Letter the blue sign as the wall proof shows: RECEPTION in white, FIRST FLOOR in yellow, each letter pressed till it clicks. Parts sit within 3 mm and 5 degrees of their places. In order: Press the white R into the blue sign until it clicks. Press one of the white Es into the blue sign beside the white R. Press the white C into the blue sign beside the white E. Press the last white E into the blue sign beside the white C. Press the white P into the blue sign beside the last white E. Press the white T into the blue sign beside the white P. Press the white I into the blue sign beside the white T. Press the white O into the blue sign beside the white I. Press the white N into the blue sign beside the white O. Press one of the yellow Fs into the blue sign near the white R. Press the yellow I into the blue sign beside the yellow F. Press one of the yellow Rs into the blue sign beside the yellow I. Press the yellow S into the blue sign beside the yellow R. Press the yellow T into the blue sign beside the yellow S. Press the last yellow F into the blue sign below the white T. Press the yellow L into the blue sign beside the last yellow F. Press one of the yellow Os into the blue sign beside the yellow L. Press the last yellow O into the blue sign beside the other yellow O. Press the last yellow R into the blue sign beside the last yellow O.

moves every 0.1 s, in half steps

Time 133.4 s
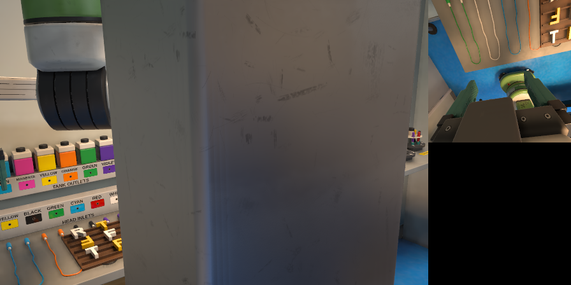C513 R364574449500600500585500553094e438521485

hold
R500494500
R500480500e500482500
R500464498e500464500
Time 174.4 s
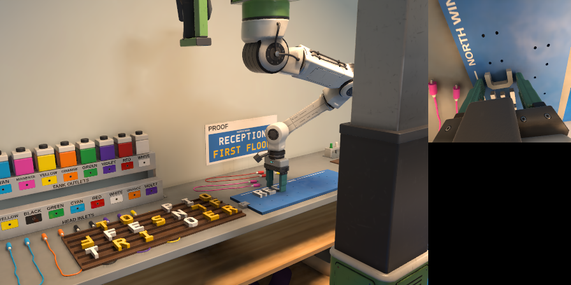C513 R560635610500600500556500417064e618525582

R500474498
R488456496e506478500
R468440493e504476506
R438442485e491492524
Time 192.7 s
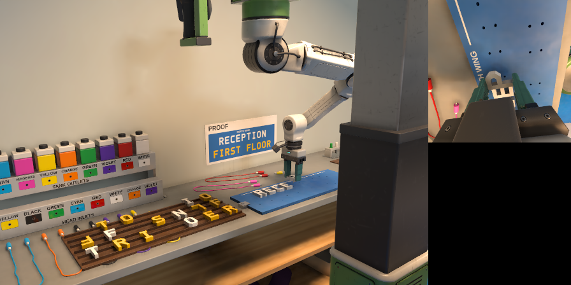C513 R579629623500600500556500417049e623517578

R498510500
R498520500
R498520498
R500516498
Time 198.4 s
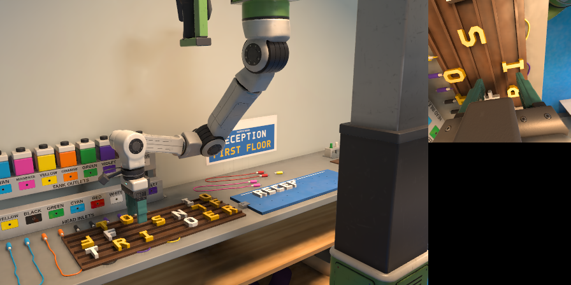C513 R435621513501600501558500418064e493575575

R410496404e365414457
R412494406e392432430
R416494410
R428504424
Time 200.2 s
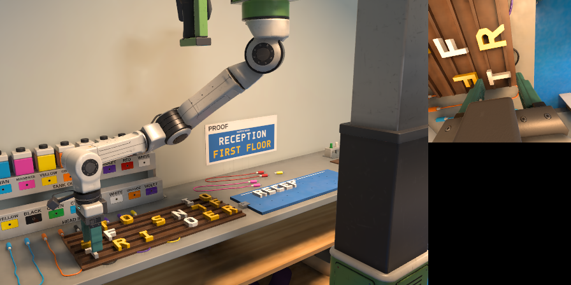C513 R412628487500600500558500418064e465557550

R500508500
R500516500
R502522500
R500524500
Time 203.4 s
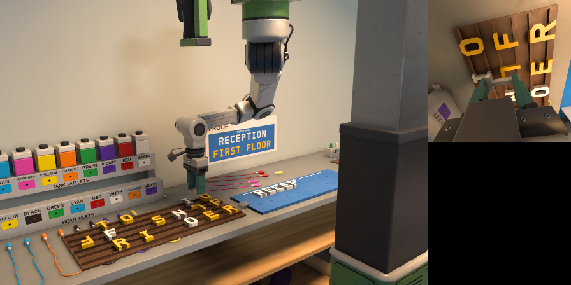C513 R483621570500600500557500418049e548549620

R588500594e624434509
R590500592e616426501
R596498584e614424489
R604498574e612426478
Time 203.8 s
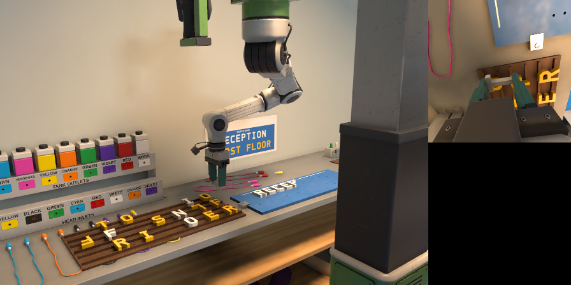C513 R503621590500600500557500418049e574533621

R611500564
R615500557
R617500551500502498500
R617500551e583430448
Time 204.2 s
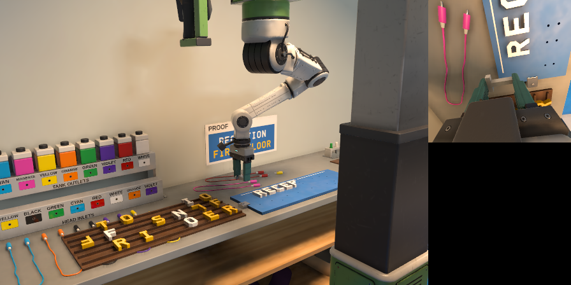C513 R527621603500600500557500418049e596517613

R617498551e581442436
R617498551e580462422
R619500551e580482408
R617500551e568494408
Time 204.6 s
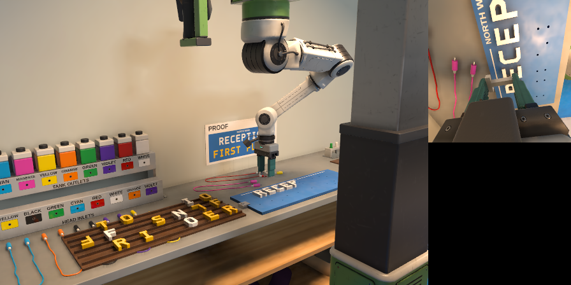C513 R553621614500600500556499417049e613508596

R617500551e556506411
R617500551e542508423
R613500547e527498447
R601504544502500500500e515502466
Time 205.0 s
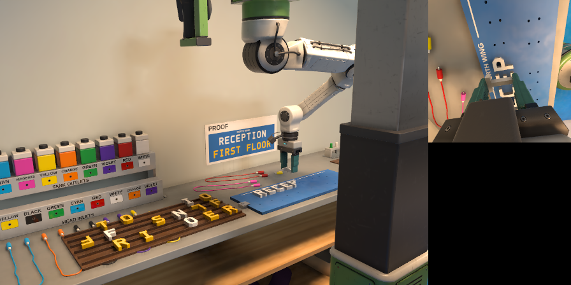C513 R578621625500600500556500417049e623509580

R575524532e506520482
R546540521e502542484
R520540510e498548488
R506530502500500500500e498538490
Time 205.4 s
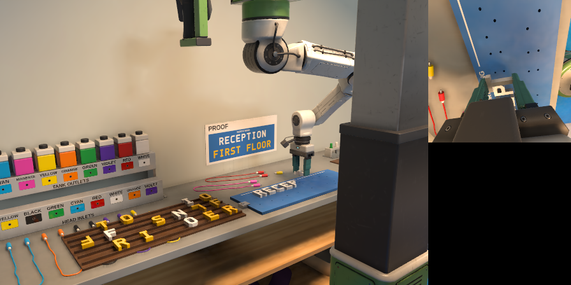C513 R590627630500600500556500417049e624516576

R500514500e498520496
R500504500
hold
hold
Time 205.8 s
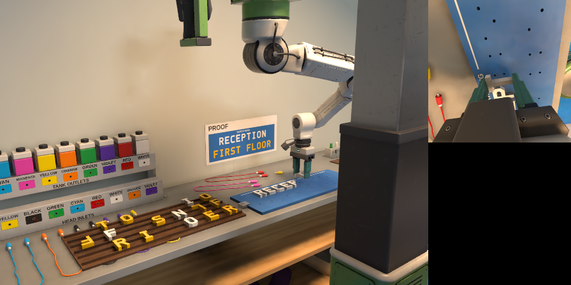C513 R590629630500600500556500417049e623518575

R498510500
R498520500
R500522500
R500516500
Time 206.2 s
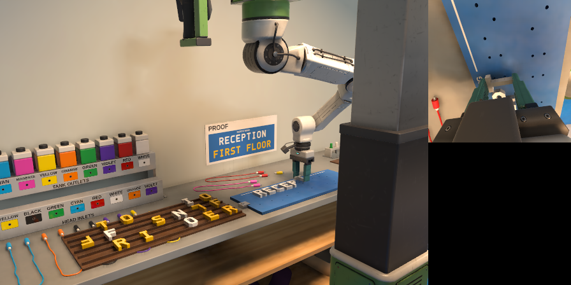C513 R590633630500600500556500417049e623521576

R500512500
R500512500
R500514500
R500514500
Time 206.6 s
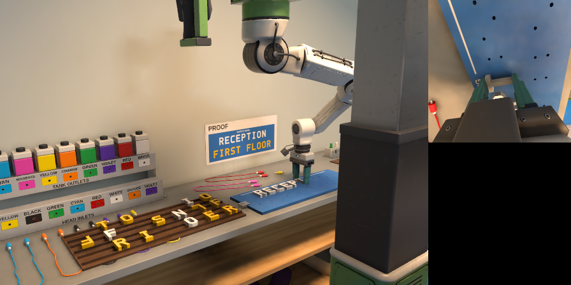C513 R590636630500600500556500417049e622523577

R500518500
R500526500
R500530500
hold
R500514500
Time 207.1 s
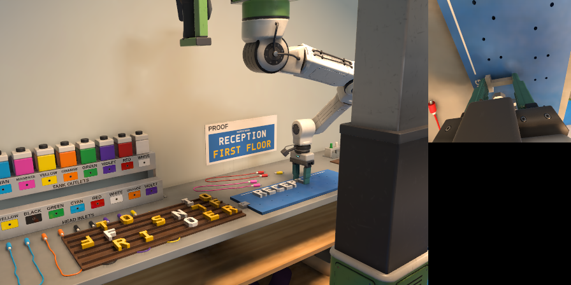C513 R590636630500600500556500417049e622523577

R500500500
R500496500
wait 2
R500496500500500500515
hold
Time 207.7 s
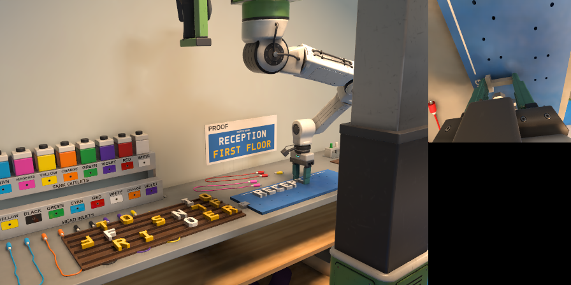C513 R590636630500600500556500417049e622523577

hold
hold
hold
hold
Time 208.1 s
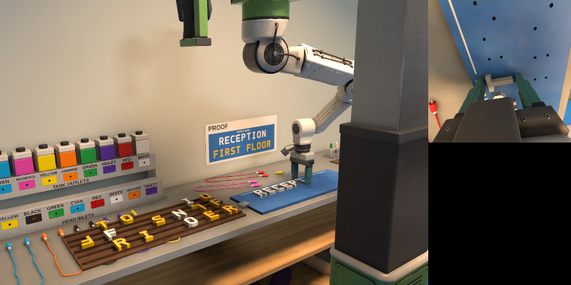C513 R590635630500600500556500417064e622522577

hold
hold
R498490500
R498474500
R488456494
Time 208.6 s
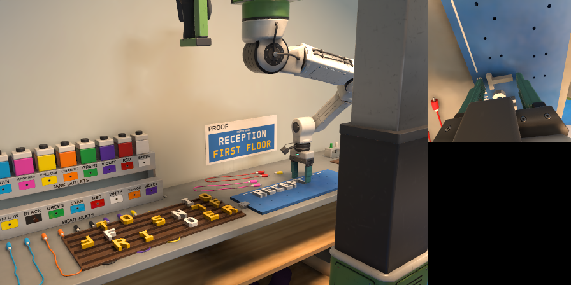C513 R590633630500600500556500417064e622520577

R470440485e510462494
R441440475
R413460462
R391480452500498500500
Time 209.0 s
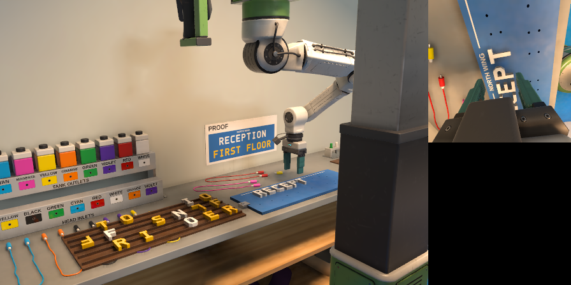C513 R578622625500600500556500417064e623513577

R385492449e481518536
R385498449e473536541
R385500451e467542547
R385500451e459548551
